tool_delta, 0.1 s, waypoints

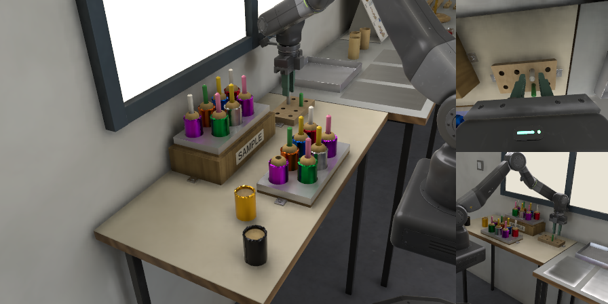R 157 538 1293, 0 100 0, 53 0 85, 27. Base. Camera 607, -3 50 86, 100 7 0

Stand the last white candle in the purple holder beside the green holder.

R500500512500500500500 B500500501
